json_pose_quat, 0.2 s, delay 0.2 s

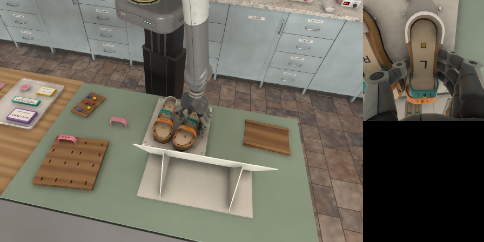R 267 385 44, 0 0 -100, -16 99 0, 56, tips 0 -41 175, 30 37 178, 0 39 178, -30 46 178. Base. Camera 919 664 847, -59 -30 -75, -51 86 6
{"arm": {"position": [0.267, 0.385, 0.044], "rotation": [0.000, -0.082, 0.997, 0.000], "gripper": 0.056, "thumb": [0.000, -0.041, 0.175], "index": [0.030, 0.037, 0.178], "middle": [0.000, 0.039, 0.178], "ring": [-0.030, 0.046, 0.178]}, "base": [0.000, 0.000, 0.000]}

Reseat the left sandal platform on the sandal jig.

{"arm": {"position": [0.265, 0.385, 0.057], "rotation": [-0.001, -0.087, 0.996, 0.002], "gripper": 0.041, "thumb": [0.000, -0.016, 0.169], "index": [0.030, 0.024, 0.175], "middle": [0.000, 0.025, 0.176], "ring": [-0.030, 0.033, 0.177]}}
